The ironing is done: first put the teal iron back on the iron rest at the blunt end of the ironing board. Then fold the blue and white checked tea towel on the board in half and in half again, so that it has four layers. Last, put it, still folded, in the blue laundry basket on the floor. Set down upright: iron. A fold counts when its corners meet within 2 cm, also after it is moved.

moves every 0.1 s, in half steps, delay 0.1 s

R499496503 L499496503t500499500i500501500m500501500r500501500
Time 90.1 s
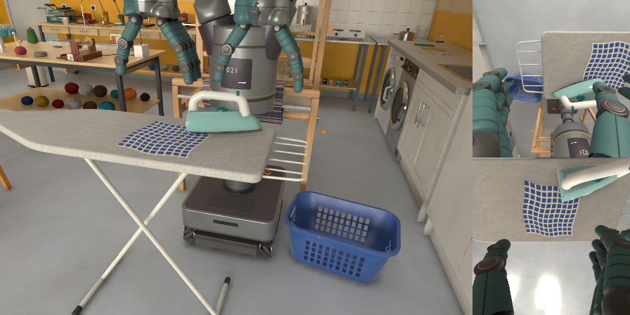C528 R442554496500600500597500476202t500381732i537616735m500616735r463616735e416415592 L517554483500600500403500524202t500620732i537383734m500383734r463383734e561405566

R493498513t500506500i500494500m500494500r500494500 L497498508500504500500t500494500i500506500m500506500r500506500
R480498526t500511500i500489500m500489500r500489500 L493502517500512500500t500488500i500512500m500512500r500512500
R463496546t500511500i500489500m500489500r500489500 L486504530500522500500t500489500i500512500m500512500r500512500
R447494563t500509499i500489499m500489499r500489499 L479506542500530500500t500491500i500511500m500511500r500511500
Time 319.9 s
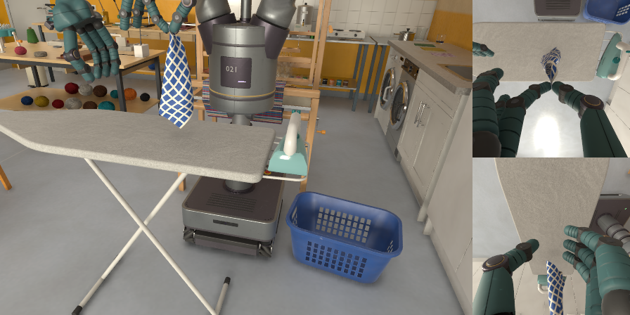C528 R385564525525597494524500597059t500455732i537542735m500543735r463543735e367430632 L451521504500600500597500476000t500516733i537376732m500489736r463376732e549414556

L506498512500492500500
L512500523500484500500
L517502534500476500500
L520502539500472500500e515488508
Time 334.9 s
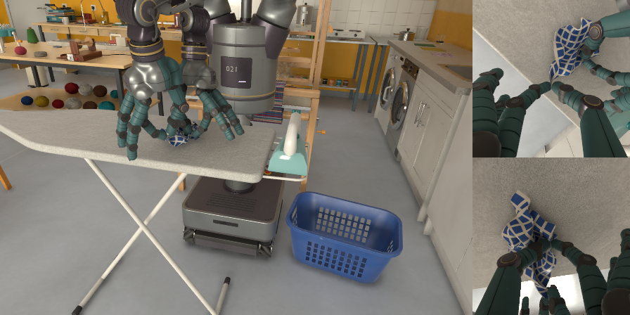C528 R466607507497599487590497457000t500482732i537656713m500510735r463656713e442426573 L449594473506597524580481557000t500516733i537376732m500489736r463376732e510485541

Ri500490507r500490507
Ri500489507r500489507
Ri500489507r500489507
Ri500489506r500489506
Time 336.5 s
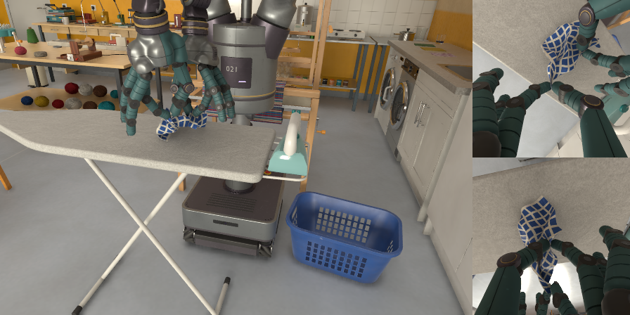C528 R467586512496599484593498464000t500482732i537625732m500510735r463625732e438410586 L453577477506597523590485540000t500516733i537376732m500489736r463376732e521466539

R499438525499486503500 L508460512503518505500
R498438523499488503500 L510456511503518505500e510494497
R502438521502490504500 L508450512502518504500e512490501
R501438520502492504500 L508446512502516504500
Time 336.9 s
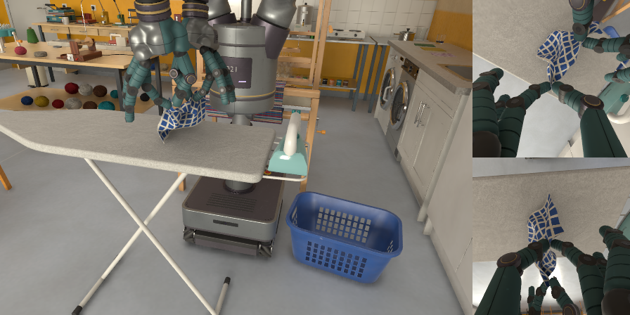C528 R467574517496598482596499473000t500482732i537625732m500510735r463625732e435401595 L454569479506597523595488528000t500516733i537376732m500489736r463376732e525460539

R500438518501494502500 L506442512502516504500
R499436516 L508440512502516504500
R501436515 L506440512502514504500
R503436514 L506440512502514504500
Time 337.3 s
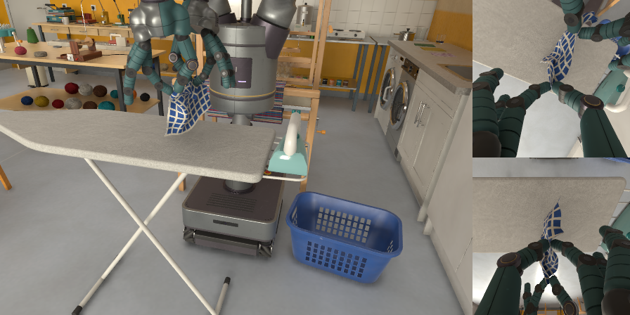C528 R467562520496598482597500477000t500482732i537625732m500510735r463625732e432395605 L455558480506597523598490517000t500516733i537376732m500489736r463376732e528453540

R503436514 L506440512504514503500
R500436513 L506440512504514503500
R500440513 L506444511502514504500
R499446512 L505452511501512502500
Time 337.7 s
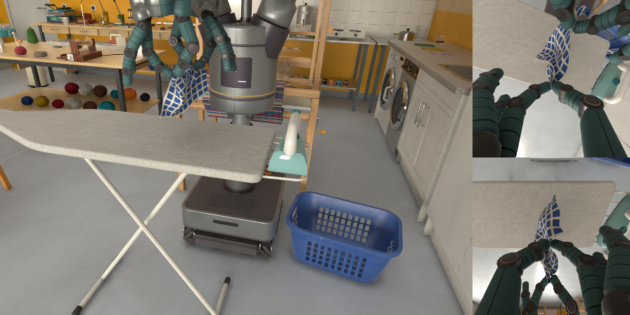C528 R467551522496598482597500477000t500482732i537625732m500510735r463625732e430391611 L456548482505597524599492508000t500516733i537376732m500489736r463376732e530448541

R502460508 L505466509501508502500
R502478504 L502480504
R501494502
L501500502502500499500
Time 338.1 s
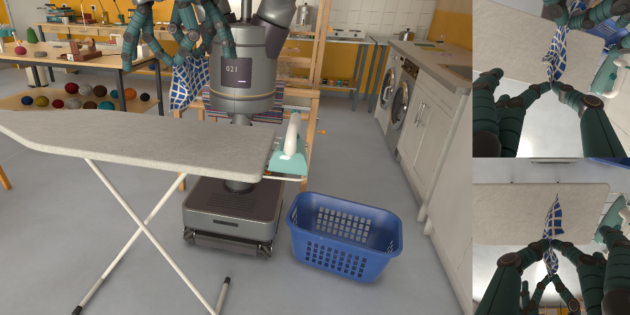C528 R467543524496598482597500476000t500482732i537625732m500510735r463625732e429388616 L457541483505597523600494502000t500516733i537376732m500489736r463376732e531445542

hold
hold
hold
hold
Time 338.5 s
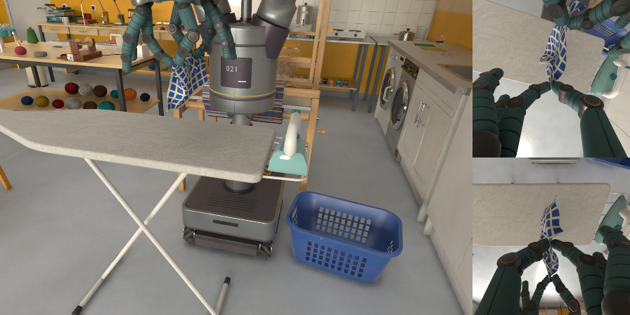C528 R467543524496598483597500476000t500482732i537625732m500510735r463625732e429388616 L457542483506597524600494502000t500516733i537376732m500489736r463376732e531445542

L503496501
R504498503
hold
hold
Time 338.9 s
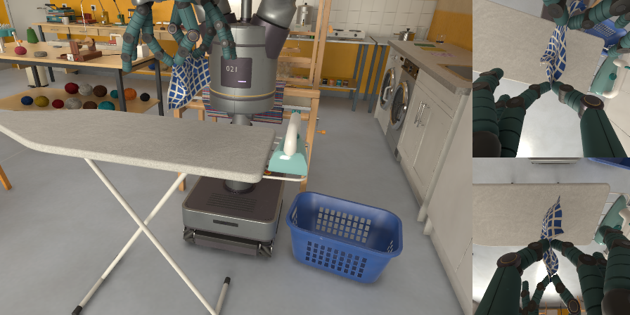C528 R467544524496598483597500476000t500482732i537625732m500510735r463625732e429388616 L457542483506597524600494502000t500516733i537376732m500489736r463376732e530445542

hold
hold
R501496502
hold
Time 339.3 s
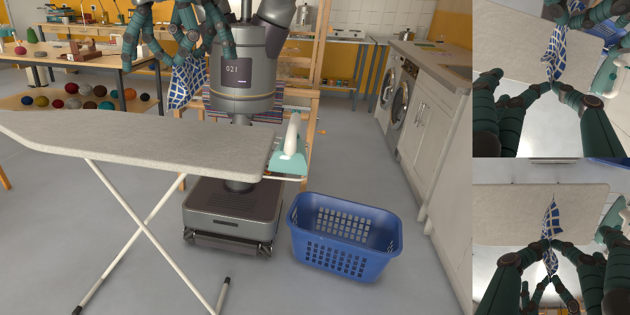C528 R467544524496598483597500476000t500482732i537625732m500510735r463625732e429388616 L457542483506597524600494502000t500516733i537376732m500489736r463376732e530445542

hold
hold
hold
hold
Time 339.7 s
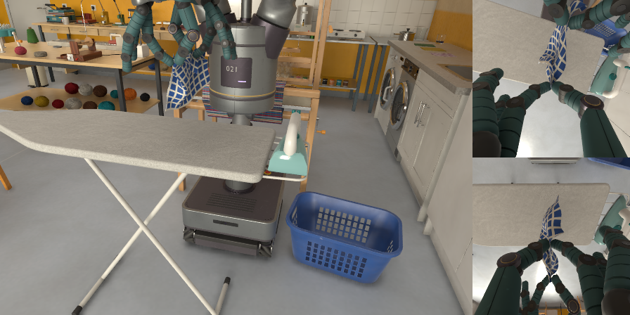C528 R467543524496598483597500476000t500482732i537625732m500510735r463625732e429388616 L457542483506597524600494502000t500516733i537376732m500489736r463376732e530445542

hold
hold
hold
hold
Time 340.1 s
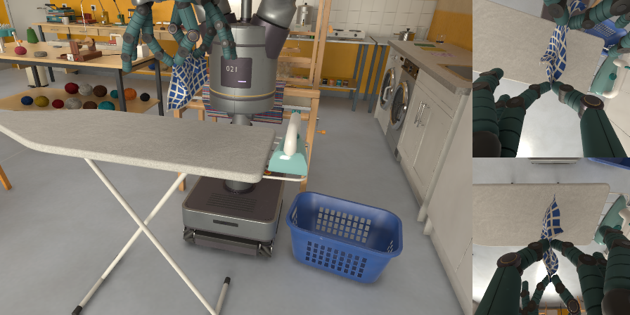C528 R467543524496598483597500476000t500482732i537625732m500510735r463625732e429388616 L457542483506597524600494502000t500516733i537376732m500489736r463376732e530445542

hold
hold
hold
hold
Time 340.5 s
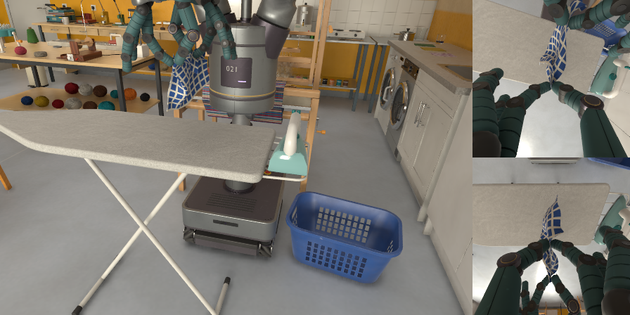C528 R467543524496598483597500476000t500482732i537625732m500510735r463625732e429388616 L457542483506597524600494502000t500516733i537376732m500489736r463376732e530445542

hold
hold
hold
R504498503 L506498503
R514510502 L520508503
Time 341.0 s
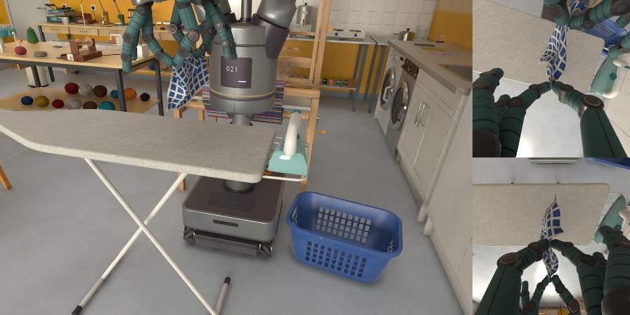C528 R467543524496598483597500476000t500482732i537625732m500510735r463625732e429388616 L457542483506597524600494502000t500516733i537376732m500489736r463376732e530445542

R528526501 L536520504
R537538501 L549530504
R541540501 L554534504
R543540500 L547540505e541514488
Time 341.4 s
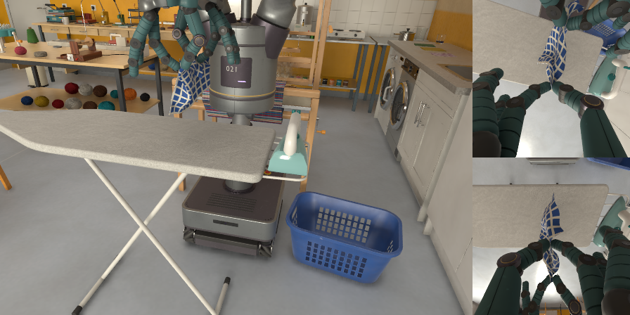C528 R471548524496598483597500476000t500482732i537625732m500510735r463625732e432390612 L462546483506597524600493502000t500516733i537376732m500489736r463376732e536444541

R541540501 L536546509
R537542501 L508550512
R529546503 L484548513
R512550505 L463546515
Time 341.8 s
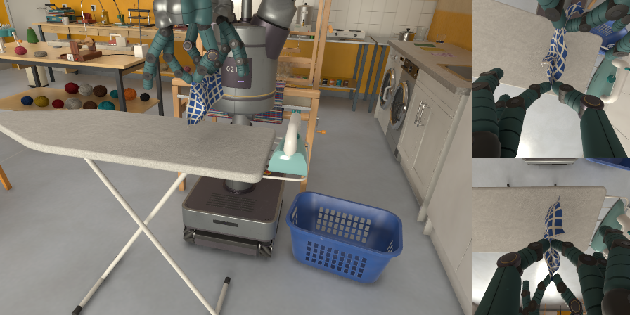C528 R480559523495598483597500476000t500482732i537625732m500510735r463625732e439395603 L469556484505597524600494502000t500516733i537376732m500489736r463376732e542447539

R495552507 L457546513
R478550509 L455544514498502501500
R472544510 L457544513498504501500
R465542511 L456540516496506502500
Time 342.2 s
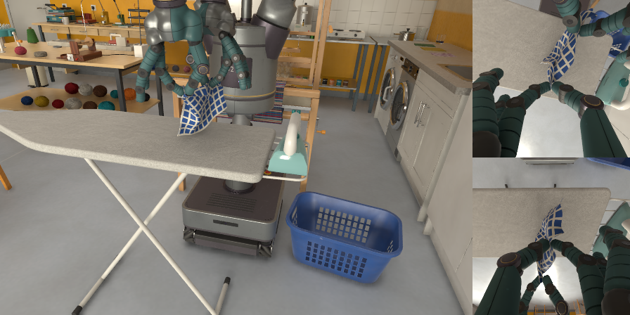C528 R478569524496598483597500476000t500482732i537625732m500510735r463625732e441398597 L460566487506597524600494501000t500516733i537376732m500489736r463376732e535453538

R463542512499502498500 L454540515495508503500
R459540512500506500500 L455540514493512504500
R459538512499508498500 L455538514494514505500
R459536512497508499500 L454538515494514505500e474536498
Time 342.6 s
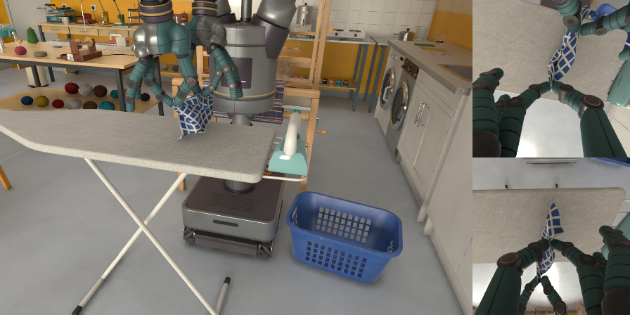C528 R471578526496599483596499474000t500482732i537625732m500510735r463625732e440401594 L451575489506597522600495495000t500516733i537376732m500489736r463376732e528458538

R457536513497510499500e496518479 L455538514494512505500e474536498
R459536512497512499500 L455540517495512507500
R456536511497514499500 L455538514495512507500
R457534513498512501500 L455538517496512505500
